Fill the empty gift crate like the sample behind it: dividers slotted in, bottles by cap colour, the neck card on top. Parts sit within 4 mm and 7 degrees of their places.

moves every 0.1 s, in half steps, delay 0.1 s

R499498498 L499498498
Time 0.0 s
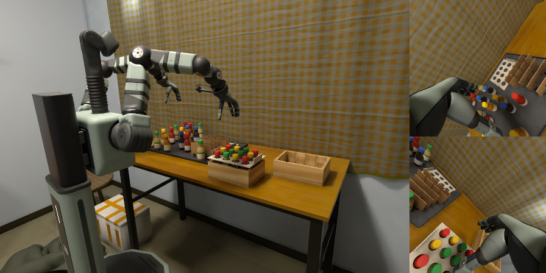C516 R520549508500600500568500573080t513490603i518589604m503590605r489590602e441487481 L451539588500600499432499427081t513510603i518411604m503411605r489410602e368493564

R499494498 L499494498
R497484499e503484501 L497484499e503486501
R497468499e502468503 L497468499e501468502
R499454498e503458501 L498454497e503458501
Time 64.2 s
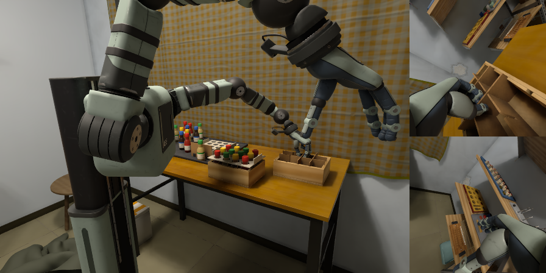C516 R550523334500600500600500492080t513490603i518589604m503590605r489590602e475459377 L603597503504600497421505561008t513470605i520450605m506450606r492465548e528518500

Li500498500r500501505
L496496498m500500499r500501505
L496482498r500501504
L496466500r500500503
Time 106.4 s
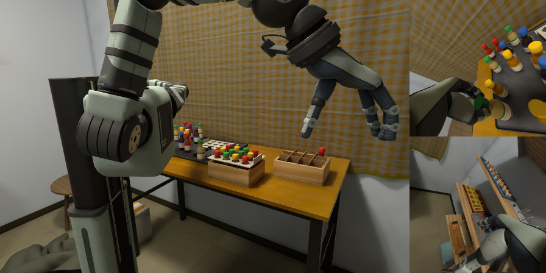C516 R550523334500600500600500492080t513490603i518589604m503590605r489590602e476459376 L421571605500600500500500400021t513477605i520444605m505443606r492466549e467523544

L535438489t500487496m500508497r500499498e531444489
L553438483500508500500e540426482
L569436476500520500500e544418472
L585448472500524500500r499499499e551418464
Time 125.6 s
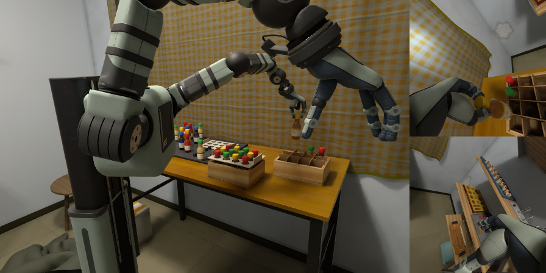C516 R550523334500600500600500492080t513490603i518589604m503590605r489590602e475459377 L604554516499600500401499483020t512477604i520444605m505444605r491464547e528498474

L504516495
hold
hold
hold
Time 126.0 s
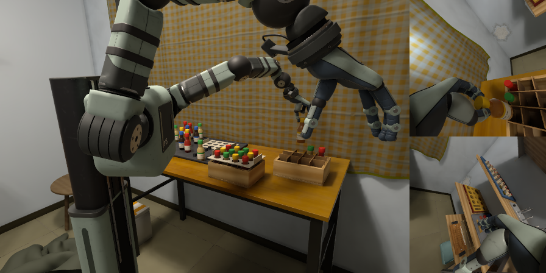C516 R550523334500600500600500492080t513490603i518589604m503590605r489590602e475459377 L605558515499600500401499484020t512477604i520444605m505444605r491464547e529499474

L497498499
hold
hold
hold
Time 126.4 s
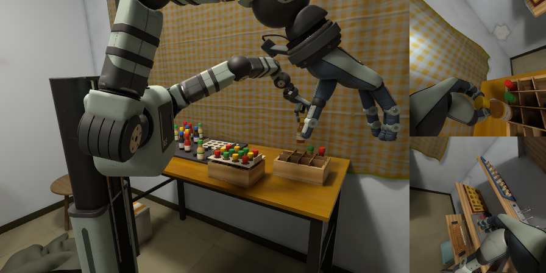C516 R550523334500600500600500492080t513490603i518589604m503590605r489590602e475459377 L605558516500600500401500484020t512477604i520444605m505444605r491464547e529499474

L496516498498500501500
L495534496
L495544499e511528496
L496544498e513532495
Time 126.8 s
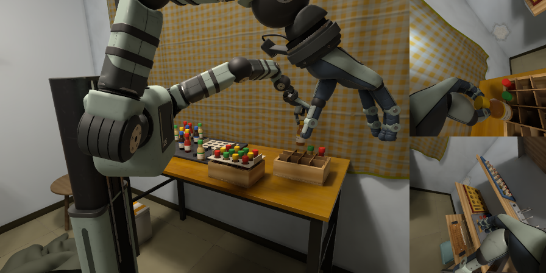C516 R550523334500600500600500492080t513490603i518589604m503590605r489590602e475459377 L605563515499600499401499484020t512477604i520444605m505444605r491464547e530502473

L497540499
L497534499
L495530499500500500500
L495526499
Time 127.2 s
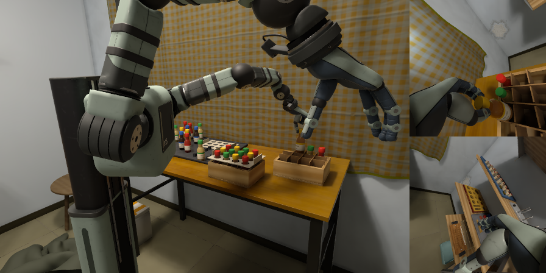C516 R550523334500600500600500492080t513490603i518589604m503590605r489590602e475459377 L605572515499600499401499484020t512477604i520444605m505444605r491464547e532507472

L497514499
hold
hold
hold
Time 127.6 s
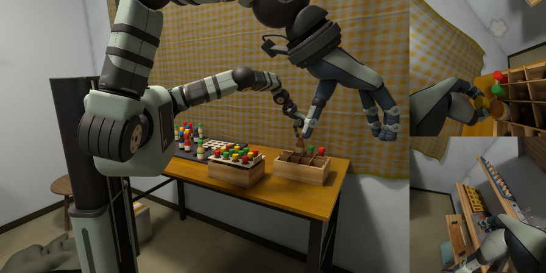C516 R550523334500600500600500492080t513490603i518589604m503590605r489590602e475459377 L605575515499600499401499484020t512477604i520444605m505444605r491464547e532508472

hold
hold
hold
hold
L497516499
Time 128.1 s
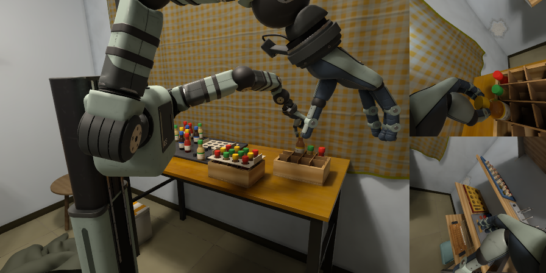C516 R550523334500600500600500492080t513490603i518589604m503590605r489590602e475459377 L605575515499600499401499484020t512477604i520444605m505444605r491464547e532508472

L496536498
L496548498
L497550499
L497540499
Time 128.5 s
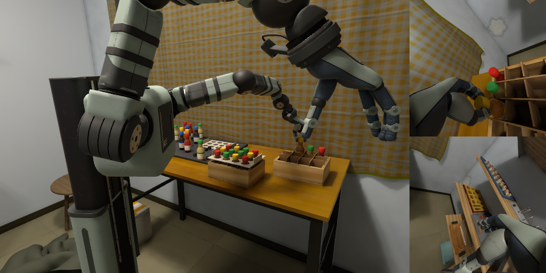C516 R550523334500600500600500492080t513490603i518589604m503590605r489590602e475459377 L605584515499600499401499484020t512477604i520444605m505444605r491464547e534514472

L497526499t501490498i500505499m500504499r500499500
L496512498t500497500i500502500m500501500r500499500
L496504498t500501500i500499500m500499500r500501500
L497500499r500501500
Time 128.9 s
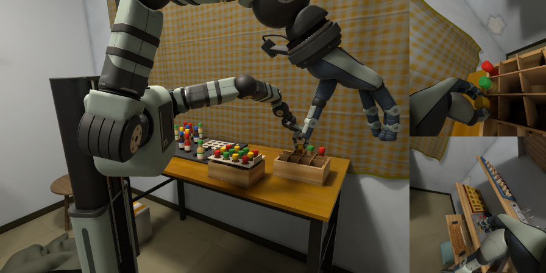C516 R550523334500600500600500492080t513490603i518589604m503590605r489590602e475459377 L605589515499600499401499484022t512478605i520444605m505444605r491464547e534516472

Li500499500m500499500
Lt500501500i500499500m500499500
Lt500503500i500497500m500497500
Lt500506500i500495500m500495500r500501502
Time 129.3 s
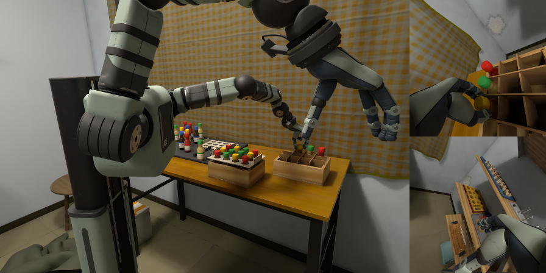C516 R550523334500600500600500492080t513490603i518589604m503590605r489590602e475459377 L605590515499600499401499484026t512480605i520442605m505442605r491465547e534516473

Lt500504500r500501504
Lr500500505
L497490499r500501505
L497474499r500501504
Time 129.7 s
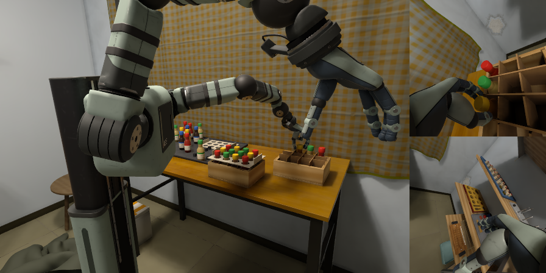C516 R550523334500600500600500492080t513490603i518589604m503590605r489590602e475459377 L605589515499600499401499484034t512484605i520438605m505438605r491466552e534516473

L490462503500498500500
L480456509500496500500r500500502
L459464526502492499500e497480490
L435482547500486500500e497490490
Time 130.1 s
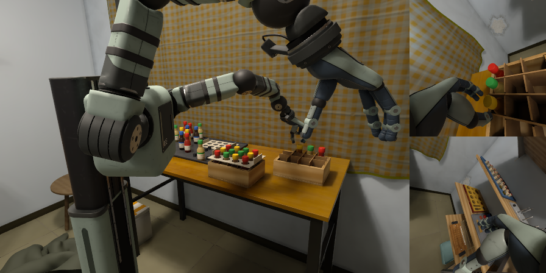C516 R550523334500600500600500492080t513490603i518589604m503590605r489590602e475459377 L600581518499600499402499480034t512484605i520438605m505438605r491467555e533510471

L421494559500482500500e496486500
L416498562500480500500e497488506
L414498563500480500500
L413496562500480500500
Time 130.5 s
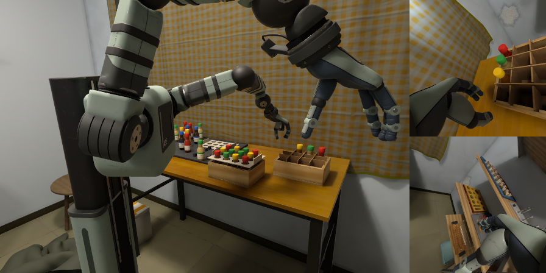C516 R550523334500600500600500492080t513490603i518589604m503590605r489590602e475459377 L583580532500600499406499466034t512484605i520438605m505438605r491466556e532507472

L413496562501480502500
L414498563501480502500
L416496562500480500500
L413496562500480500500e493498541
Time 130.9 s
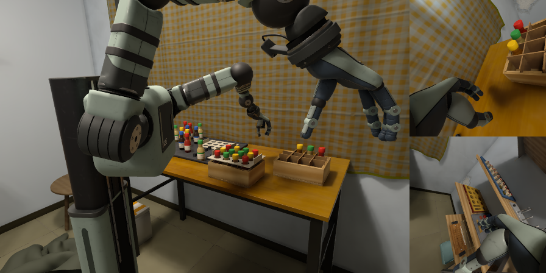C516 R550523334500600500600500492080t513490603i518589604m503590605r489590602e475459377 L564580546500600499412499452034t512484605i520438605m505438605r491466556e531504479

L414496563500480500500
L416496562500480500500
L415496561501480502500
L415496561501480502500
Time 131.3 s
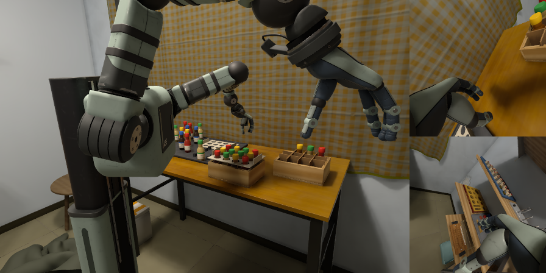C516 R550523334500600500600500492080t513490603i518589604m503590605r489590602e475459377 L545579560500600499421499439034t512484605i520438605m505438605r491466556e528503490

L415496561500480500500e482502557
L414496563500480500500e478504559
L416496562502480499500e474502559
L415496561502480499500e470502556
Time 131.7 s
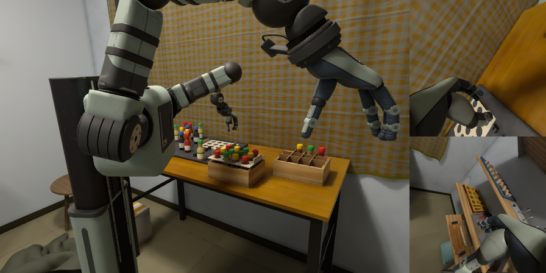C516 R550523334500600500600500492080t513490603i518589604m503590605r489590602e476459377 L527579575500600499431500427034t512484605i520438605m505438605r491466556e523503503

L415496561500480500500
L415496561500480500500
L415494561500480500500
L415496561500480500500
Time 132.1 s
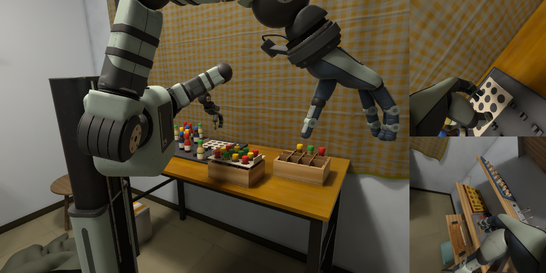C516 R550523334500600500600500492080t513490603i518589604m503590605r489590602e476459376 L508578589500600499443499418034t512484605i520438605m505438605r491466556e513503517

L416496562502480499500
L416496562503480501500
L415496561501480502500
L415494561502480499500
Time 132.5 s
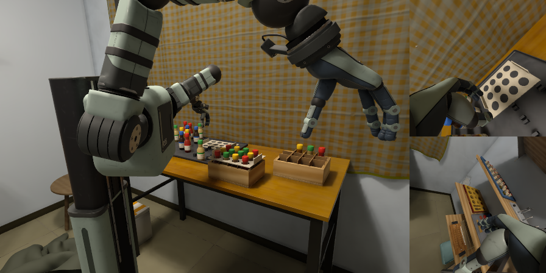C516 R550523334500600500600500492080t513490603i518589604m503590605r489590602e476459376 L489578603499600499456499410034t512484605i520438605m505438605r491466556e502505528

L414494563502480499500
L416496562502480499500
L416496562502480499500
L413494562502480499500
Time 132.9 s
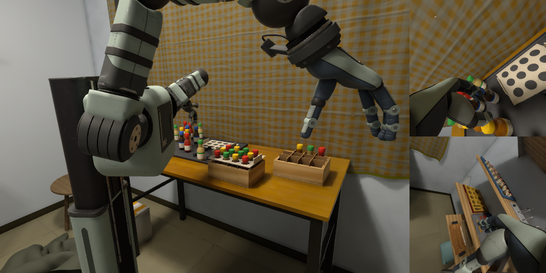C516 R550523334500600500600500492080t513490603i518589604m503590605r489590602e476459376 L471577617500600500471500404034t512484605i520438605m505438605r491466556e487509538

L418496559502482499500
L425502555502484499500
L448516537500488500500
L477530516500494500500
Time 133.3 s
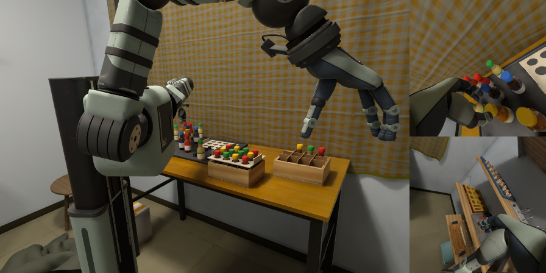C516 R550523334500600500600500492080t513490603i518589604m503590605r489590602e476459376 L455579628500600499483499402034t512484605i520438605m505438605r491466556e469518544

L493522504
L499508498
hold
hold
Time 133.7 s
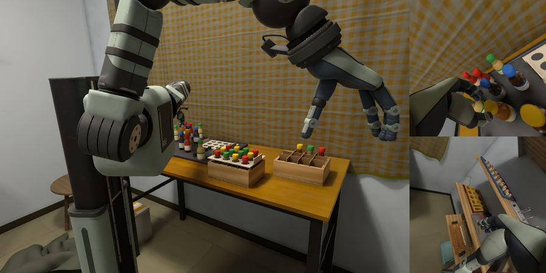C516 R550523334500600500600500492080t513490603i518589604m503590605r489590602e476459376 L455583629500600500483500401034t512484605i520438605m505438605r491466556e468520544

hold
hold
hold
hold
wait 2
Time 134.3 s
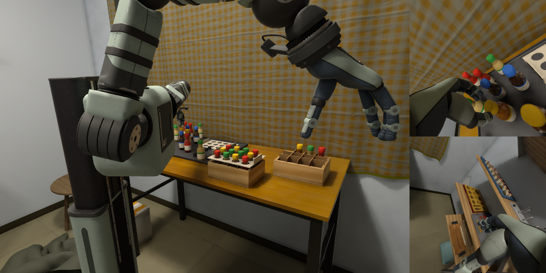C516 R550523334500600500600500492080t513490603i518589604m503590605r489590602e476459376 L455582629500600500483500401034t512484605i520438605m505438605r491466556e468520544

L500498496
hold
hold
hold
L496510498
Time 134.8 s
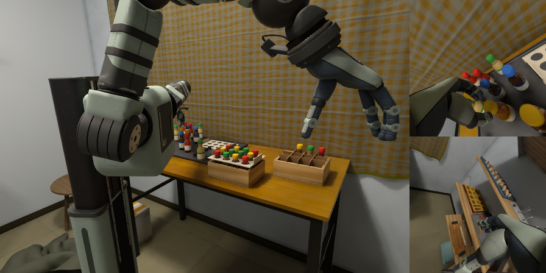C516 R550523334500600500600500492080t513490603i518589604m503590605r489590602e476459376 L455582629500600500483500401034t512484605i520438605m505438605r491466556e469520544

L495522496501500502500
L495526496
L498520497t501498500i500502500m500502500
L498518497t501494500i500505500m500505500
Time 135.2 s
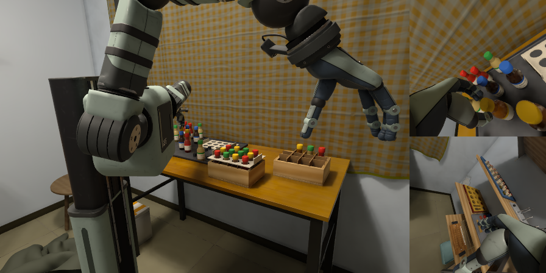C516 R550523334500600500600500492080t513490603i518589604m503590605r489590602e476459376 L455587629499600500483500401034t512484605i520438605m505438605r491466556e469521544

L499514498i500505500
L497508499t500495500i500505500m500505500
Lt500495500i500505500m500505500
Lt499500500i500501500m500505500
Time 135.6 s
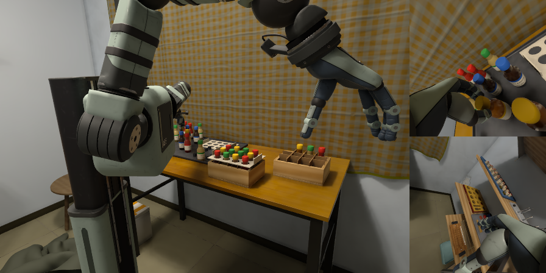C516 R550523334500600500600500492080t513490603i518589604m503590605r489590602e476459376 L454590629499600500483500401023t513479605i520443606m505443605r491466556e469522544

Lt500497499i499502499m500501499
Lt500491498i499504499m500502499r500500498
Lt501486496i499506498m500504497
Lm500505498r500500497
Lt501487497i499507499m500506498
L498496497i499507498r500500498
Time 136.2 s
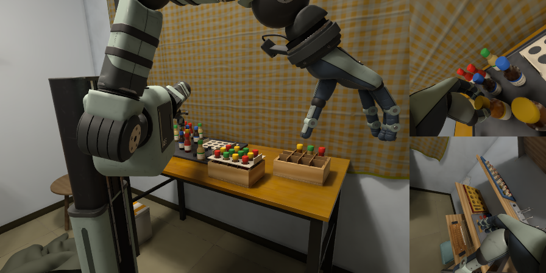C516 R550523334500600500600500492080t513490603i518589604m503590605r489590602e476459376 L454590629499600500483500401020t513477604i520444605m505444605r491466553e469522544

L498490497r500500498
L499476498i499507498r500500498
L499456498
L499428498t501487496r500499498
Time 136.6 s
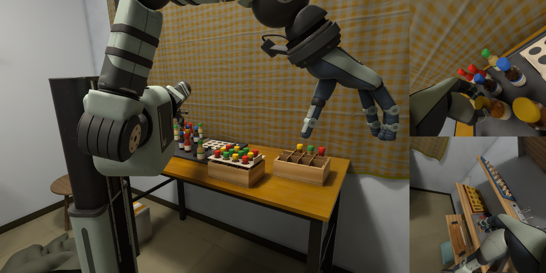C516 R550523334500600500600500492080t513490603i518589604m503590605r489590602e476459376 L454587629499600500483500401020t513477605i520444605m505445605r491466551e469520544

L499410498
L500420496
L501440495r500499498
L502448496e491474496
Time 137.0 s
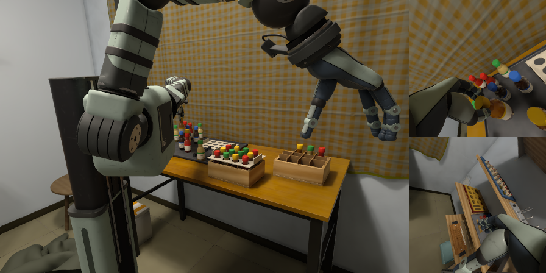C516 R550523334500600500600500492080t513490603i518589604m503590605r489590602e476459376 L455570628499600500484500401020t513477604i520444605m505445605r491465549e469516543

L504448495e489456493
L516442479500504500500e511444487
L539434459500510500500e547446478
L564448443500514500500e577452470
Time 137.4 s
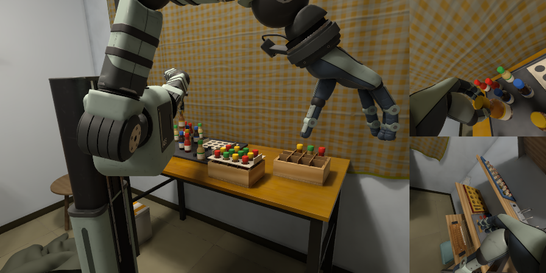C516 R550522334500600500600500492080t513490603i518589604m503590605r489590602e476459376 L458558626499600500481500402020t513477604i520444605m505445605r491465547e473505540

L578474432500518500500e589462463
L582494430498520501500
L581500428498518501500e580476454
L579500429499518498500e571472447
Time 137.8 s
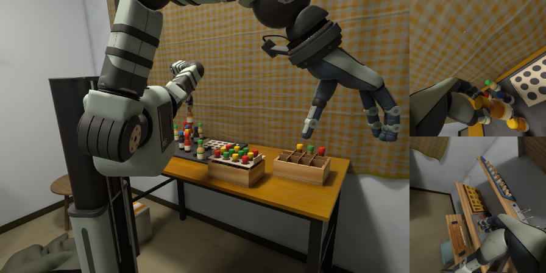C516 R550523334500600500600500492080t513490603i518589604m503590605r489590602e476459376 L475553612499600500468500405020t513477604i520444605m505445605r491465547e493498530

L578498427499518498500e565476444
L578496427500518500500e557474442
L579496429498518501500e553478440
L579496429498518501500
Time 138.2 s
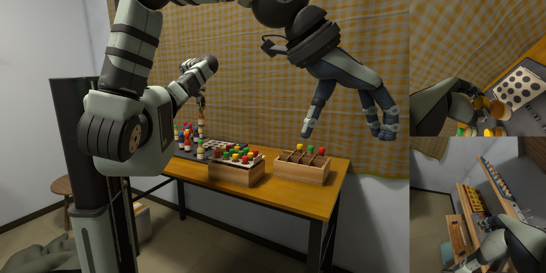C516 R550523334500600500600500492080t513490603i518589604m503590605r489590602e476459376 L494554596499600501455500411020t513477604i520444605m505445605r491465547e506492517

L580498431500518500500e544482436
L580496431499518498500e536480433
L577494430499518498500e536490433
L577496430500518500500
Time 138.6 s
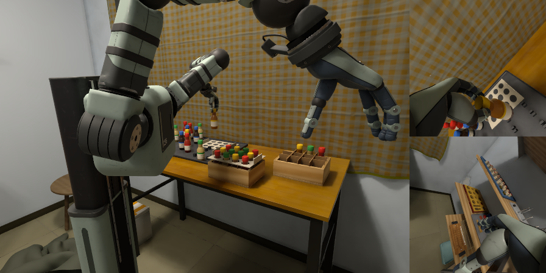C516 R550523334500600500600500492080t513490603i518589604m503590605r489590602e476459376 L512554581499600500443500418020t513477604i520444605m505445605r491465547e515489502

L580496431500518500500
L580496431500518500500
L579496429500518500500
L577496430499518498500
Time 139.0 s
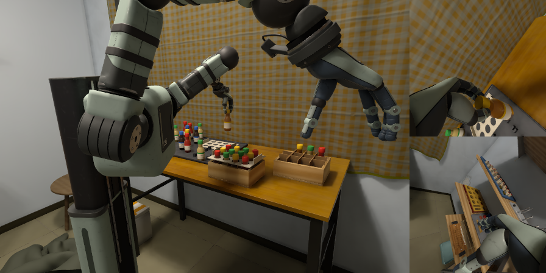C516 R550523334500600500600500492080t513490603i518589604m503590605r489590602e476459377 L530553566499600501432500427020t513477604i520444605m505445605r491465547e522490487

L577496430499518498500e521516437
L580496431500518500500
L580498431500518500500
L580496431499518498500
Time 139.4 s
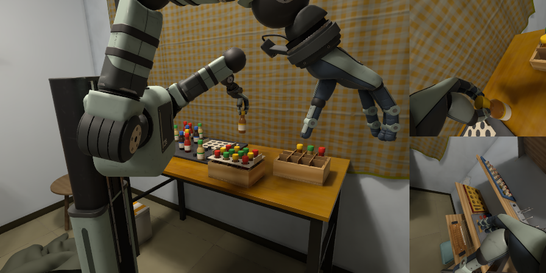C516 R550523334500600500600500492080t513490603i518589604m503590605r489590602e475459377 L549553550499600501423500437020t513477604i520444605m505445605r491465547e526493473

L580496431499518498500
L578496432500518500500
L578496432500518500500e507520457
L579496429500518500500
